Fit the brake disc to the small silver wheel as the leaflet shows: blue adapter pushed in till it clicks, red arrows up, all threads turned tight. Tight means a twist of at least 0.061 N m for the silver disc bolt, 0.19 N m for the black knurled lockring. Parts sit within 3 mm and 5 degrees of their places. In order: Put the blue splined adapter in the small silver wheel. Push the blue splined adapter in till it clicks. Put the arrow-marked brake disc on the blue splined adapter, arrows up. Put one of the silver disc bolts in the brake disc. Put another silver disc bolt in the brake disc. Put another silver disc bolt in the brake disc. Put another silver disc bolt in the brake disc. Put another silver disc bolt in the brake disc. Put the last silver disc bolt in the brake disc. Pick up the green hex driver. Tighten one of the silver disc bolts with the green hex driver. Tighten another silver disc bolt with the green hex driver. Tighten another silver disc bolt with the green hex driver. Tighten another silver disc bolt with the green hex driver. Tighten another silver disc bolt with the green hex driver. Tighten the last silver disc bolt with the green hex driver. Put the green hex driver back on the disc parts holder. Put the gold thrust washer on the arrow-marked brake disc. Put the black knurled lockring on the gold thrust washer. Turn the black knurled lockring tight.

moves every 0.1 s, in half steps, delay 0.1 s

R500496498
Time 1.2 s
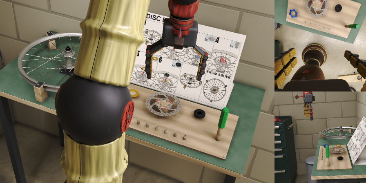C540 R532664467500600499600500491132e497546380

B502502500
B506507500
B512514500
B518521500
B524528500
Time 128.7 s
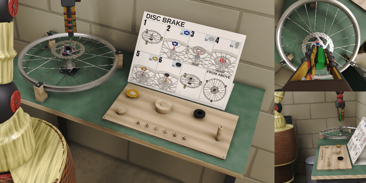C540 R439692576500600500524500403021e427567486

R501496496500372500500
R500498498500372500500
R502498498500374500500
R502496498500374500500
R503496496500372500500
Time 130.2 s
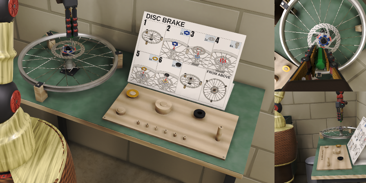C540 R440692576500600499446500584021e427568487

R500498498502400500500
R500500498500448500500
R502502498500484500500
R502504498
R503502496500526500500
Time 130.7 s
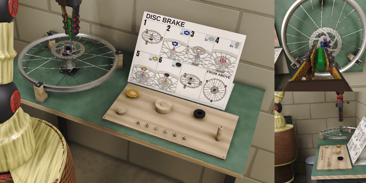C540 R440693577500600500409500541021e427568487

R501500496500574500500
R501500496500612500500
R501500496500626500500
R501500496500628500500
R501500496500628500500
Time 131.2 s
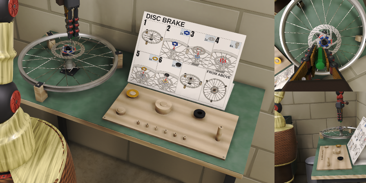C540 R440693576500600500463500593021e427568487

R501500496500630502500
R501500496500630502500
R501500496500628502500
R500500498500628502500
R500500498500628502500
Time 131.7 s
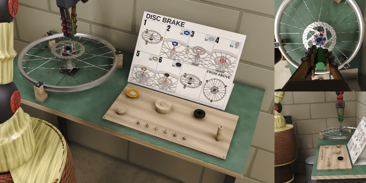C540 R440693576500600500559500581021e427568487

R500500498500630502500
R501500496500630500500
R501500496500628500500
R501500496500628500500
R501500496500628502500
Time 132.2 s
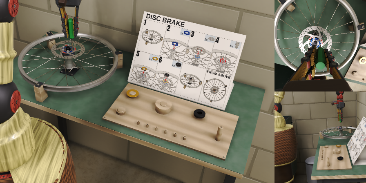C540 R440693577500600500598500482021e427568487

R501500496500630502500
R501500496500630500500
R501500496500628500500
R501500496500628500500
R501500496500628500500
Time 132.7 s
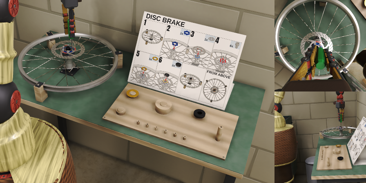C540 R440693576500600500527500404021e427568487

R501500496500628500500
R501500496500628500500
R501500496500630500500
R501500496500602500500
R501500496500554500500
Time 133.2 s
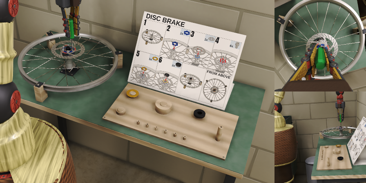C540 R440693576500600500419500442021e427568487

hold
R501500496500504500500
hold
hold
R500494498
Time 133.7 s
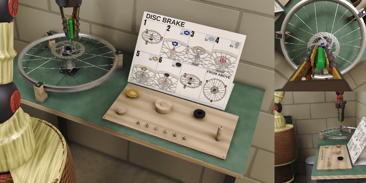C540 R440693576500600500411500454021e427568487

R500488498500490500500
R500486498500450500500
R500490498500404500500
R501494496500378500500
R501496496500374500500
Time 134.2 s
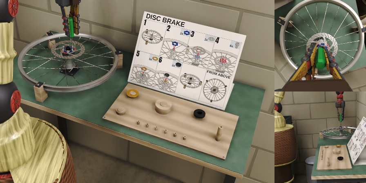C540 R440692577500600500440500420021e427567486

R501496496500374500500
R501498496500374500500
R502498498500372500500
R502498498500372500500
R503496496500372500500
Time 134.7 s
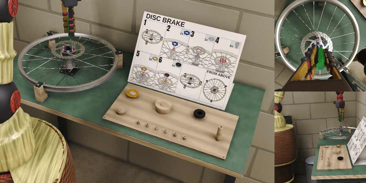C540 R440692576500600500545500411021e427567486

R501496496500372500500
R501496496500372500500
R502498498500374500500
R502498498500374500500
R502496498500372500500
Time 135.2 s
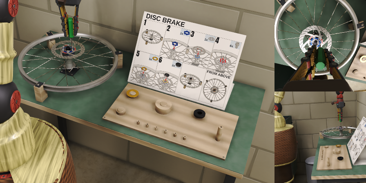C540 R440692576500600499600500501021e427567487

R500496498502372500500
R500496498502372500500
R503496496500372498500
R502496498500372498500
R500496498500374500500
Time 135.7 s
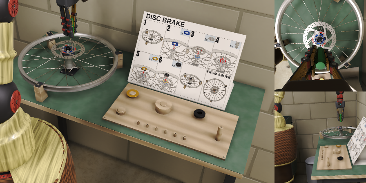C540 R440692576500600500542500591021e427568487

R500498498500374500500
R502498498502372500500
R500496498502372500500
R500496498500372500500
R500496498500380500500
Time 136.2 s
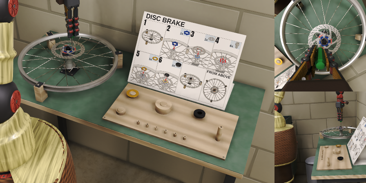C540 R440692577500600500437500577021e427567486

R500500498500422500500
R500502498
R501504496
R503502496500506500500
R502500498500546500500
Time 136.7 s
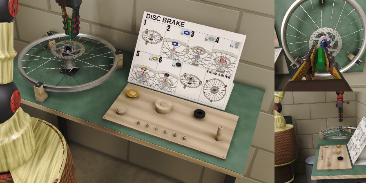C540 R440693577500600500410500543021e427568487

R502500498500588500500
R501500496500614500500
R501500496500618500500
R501500496500620500500
R503500496500620502500
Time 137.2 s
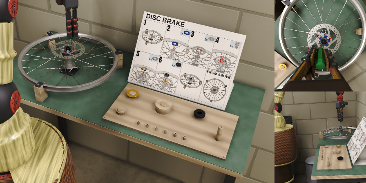C540 R440693576500600500468500595021e427568487

R503500496500620502500
R501500496500620500500
R500500498498620500500
R500500498498620500500
R501500496500620502500
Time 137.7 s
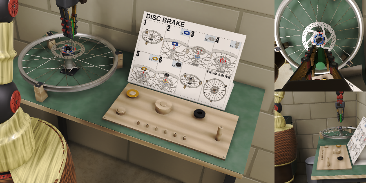C540 R440693577500600499574500567021e427568487

R501500496502620500500
R501500496502620500500
R500500498500618502500
R500500498500618502500
R500500498500620502500
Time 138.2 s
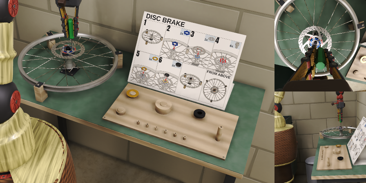C540 R440693576500600500598500480021e427568487

R501500496500620500500
R501500496500620500500
R501500496500620500500
R501500496500620500500
R500500498500620500500
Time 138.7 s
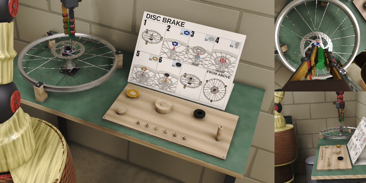C540 R440693576500600499532500405021e427568487

R500500498500612500500
R500500498500574500500
R500500498502532500500
R500500498502508500500
hold
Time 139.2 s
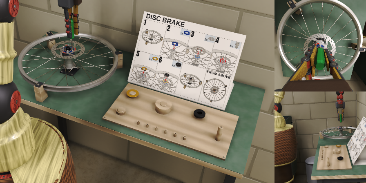C540 R440693576500600500470500405021e427568487

hold
R500498498500488500500
R498496498500476500500
R498496498500478500500
hold
hold
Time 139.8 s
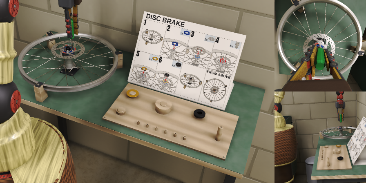C540 R440693576500600499481500402021e427568487

R500488498
R500482498500494500500
R498480500500464500500
R494484499500430500500
R494488501500402500500
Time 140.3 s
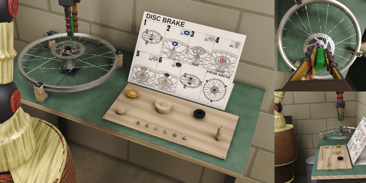C540 R439691577500600500497500400021e426567486

R493488503500386500500
R491486502500380500500
R491486502500378500500
R492486500500378500500
R492490500500378500500
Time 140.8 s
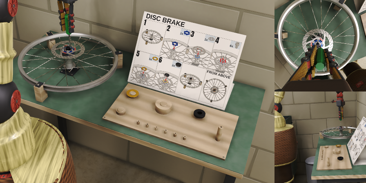C540 R437689578500600500576500435021e426567486

R489492502500378500500
R489496504500378500500
R489496504500378500500
R491498502500378500500
R491496502500378500500
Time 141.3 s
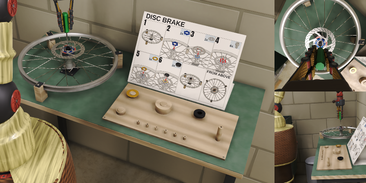C540 R434688579500600500593500536021e424567487

R489496502500378500500
R489496502502378500500
R489496502502378500500
R489496502500378500500
R491498504500378500500
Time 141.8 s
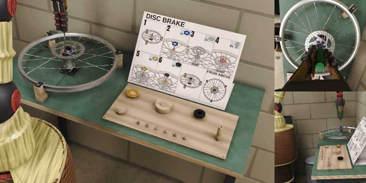C540 R431688580500600500502500600021e423567487

R493504503500378500500
R498508502502380500500
R498512498502392500500
R501512496500412500500
R501508496500446500500
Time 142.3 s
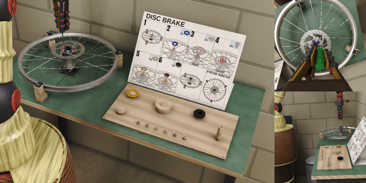C540 R430690581500600500421500561021e422568488

R502502498
hold
hold
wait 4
R502498498
R502500498
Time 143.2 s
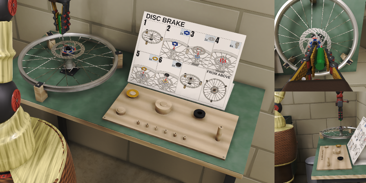C540 R430691581500600500409500541021e422569489

R502502498
R501504496
R501504496500498500500
R502504498500506500500
R502500498500550500500
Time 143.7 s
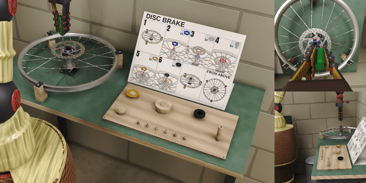C540 R430693581500600500409500541021e422570490

R502500498500596500500
R503500496500622500500
R503500496500628500500
R503500496500630500500
R503500496500628500500
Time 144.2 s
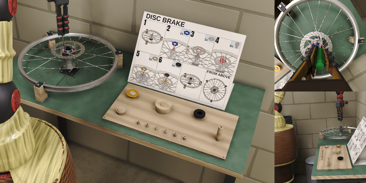C540 R430693581500600500463500593021e423570490

R503500496500628500500
R503500496500628500500
R503500496500630500500
R503500496500630500500
R503500496500628500500
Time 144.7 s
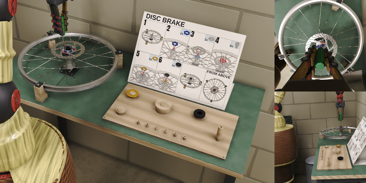C540 R430693581500600500567500574021e423570490

R501500496500628500500
R501500496500630500500
R503500496500630502500
R503500496500628502500
R501500496500628502500
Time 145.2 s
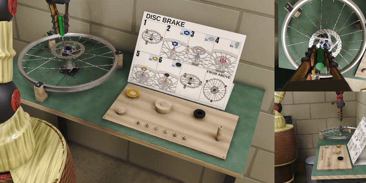C540 R430693581500600500592500461021e423570490

R501500496500628500500
R501500496500630500500
R501500496500630500500
R501500496500628500500
R501500496502628500500
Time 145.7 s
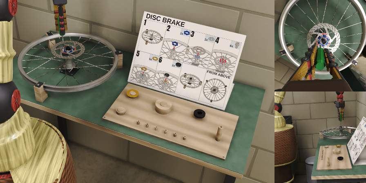C540 R430693581500600499505499400021e422570490

R501500496502628500500
R501500496502630500500
R500500498500622502500
R500500498500580502500
hold
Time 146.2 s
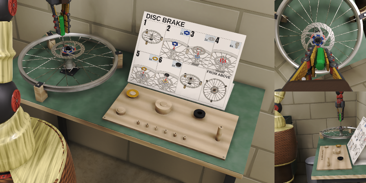C540 R430693581500600499415500448021e423570490

R501500496
hold
hold
R501494496
R501488496500492500500
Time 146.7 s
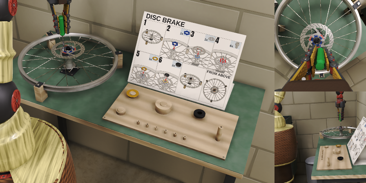C540 R430693581500600500412500453021e423570490

R500486498500452500500
R502490498500406500500
R502494498500378500500
R503496496500374500500
R503496496500374500500
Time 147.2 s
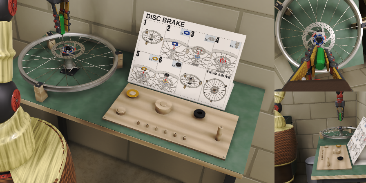C540 R430692581500600500449500414021e422569489

R503498496500374500500
R502498498500372500500
R500498498500372500500
R500496498500372500500
R500496498500372500500
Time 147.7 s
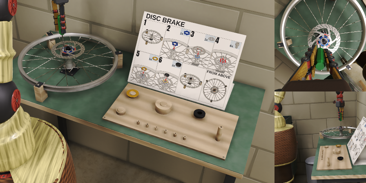C540 R430692581500600500564500423021e422569489

R502496498500372500500
R503496496500374500500
R503496496500374500500
R503496496500372500500
R500498498500372500500
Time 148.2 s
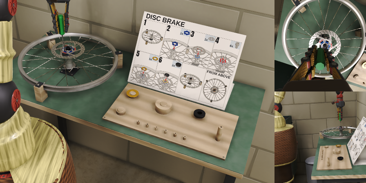C540 R430692581500600500599500513021e422569489

R500498498500372500500
R500498498500372500500
R503496496500372500500
R503496496502374500500
R502496498502374500500
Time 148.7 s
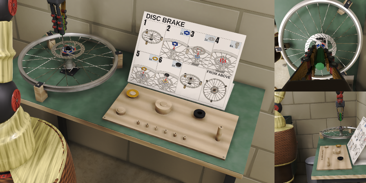C540 R430692581500600499520501598021e422569489

R502496498500372500500
R501496496500372500500
R501498496500372500500
R503498496502380500500
R502498498500422500500
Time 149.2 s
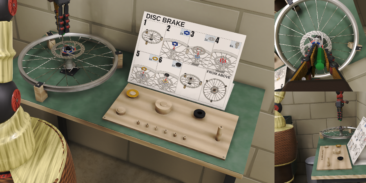C540 R430692581500600500428500570021e422569489

R502500498500468500500
R500502498
R500504498502508500500
R503502496500550500500
R503500496500596500500
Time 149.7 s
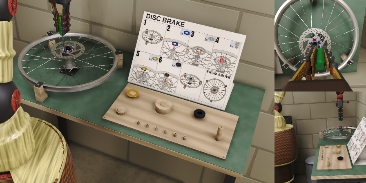C540 R430693581500600500409500542021e422570490

R502500498500622500500
R503500496500628500500
R503500496500628500500
R503500496500628500500
R503500496500628500500
